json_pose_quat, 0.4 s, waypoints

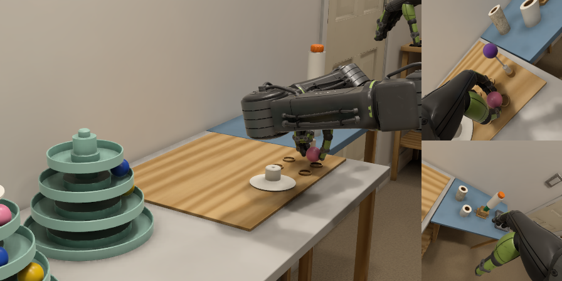R 477 -318 294, 0 0 -100, 100 0 0, 96, tips 15 -12 123, 21 106 124, 4 106 125, -13 107 122, -28 104 102. L 472 1 46, 0 1 -100, -100 -4 0, 32, tips 15 -23 124, 24 -70 125, 6 -69 125, -9 -40 64, -21 -39 58. Base. Camera -483 1141 543, 73 -62 -30, -65 -76 1
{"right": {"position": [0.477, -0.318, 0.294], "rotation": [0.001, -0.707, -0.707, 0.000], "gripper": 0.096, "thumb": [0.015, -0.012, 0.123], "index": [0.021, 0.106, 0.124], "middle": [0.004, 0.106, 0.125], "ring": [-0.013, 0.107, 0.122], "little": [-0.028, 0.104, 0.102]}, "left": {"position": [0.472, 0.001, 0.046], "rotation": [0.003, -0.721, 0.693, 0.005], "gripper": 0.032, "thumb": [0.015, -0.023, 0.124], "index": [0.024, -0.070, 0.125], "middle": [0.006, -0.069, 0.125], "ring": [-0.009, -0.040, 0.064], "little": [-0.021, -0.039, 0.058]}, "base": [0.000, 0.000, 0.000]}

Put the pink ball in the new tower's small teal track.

{"left": {"position": [0.479, 0.087, 0.084], "rotation": [0.002, -0.723, 0.691, 0.005], "gripper": 0.017, "thumb": [0.016, -0.039, 0.120], "index": [0.023, -0.061, 0.123], "middle": [0.006, -0.060, 0.122], "ring": [-0.009, -0.040, 0.060], "little": [-0.020, -0.039, 0.055]}, "base": [0.001, 0.000, 0.000]}
